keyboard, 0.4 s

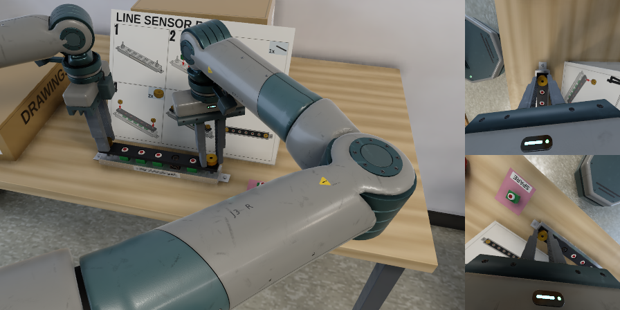R -42 546 568, 0 100 0, -96 0 -28, 24. L -280 546 622, 0 100 0, 6 0 100, 26. Camera 604, 0 69 73, 100 -1 0

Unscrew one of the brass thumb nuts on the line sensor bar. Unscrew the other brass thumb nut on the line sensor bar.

R> e37 z11 L> s1 e37 z15
